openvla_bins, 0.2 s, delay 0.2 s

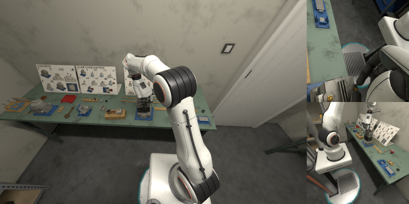R -68 -20 793, -15 52 84, 66 69 -30, 5, tips 25 48 154, 25 85 157, 9 63 92, -14 58 82, -31 58 74. Base. Head 3 49. Camera 1634, 0 -65 -76

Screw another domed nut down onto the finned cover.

130 129 129 123 108 44 9 128 128 128 128 128 128 127 129 128 128 128 130 127 128 131 128 128 128 128 128
